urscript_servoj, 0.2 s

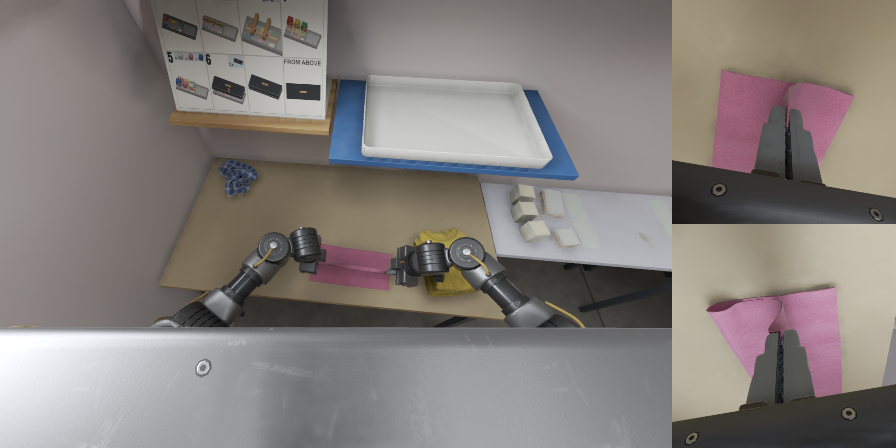R joints 10 27 -33 95 -58 -48 12, 399 -178 827, 19 29 -94, -98 14 -15, 2. L joints 13 6 -37 84 -39 -79 -21, 436 73 826, 20 -2 -98, 97 -12 20, 2. Torso joints 941. Base. Head 0 60. Camera 117 0 1620, 50 0 -87, 0 -100 0
servoj([0.1661, 0.4732, -0.5795, 1.6505, -1.0187, -0.8446, 0.2042]) # right
rq_move(249) # right
servoj([0.2326, 0.1062, -0.6453, 1.4702, -0.6839, -1.3777, -0.3667]) # left
rq_move(251) # left
set_torso([0.941])
set_base([0.000, 0.000, 0.0000])
set_head([0.0011, 1.0475])

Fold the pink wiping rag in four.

servoj([0.1910, 0.4792, -0.5624, 1.6850, -1.0519, -0.8572, 0.2420]) # right
rq_move(243) # right
servoj([0.2524, 0.1120, -0.6531, 1.5046, -0.6778, -1.3929, -0.3618]) # left
rq_move(255) # left
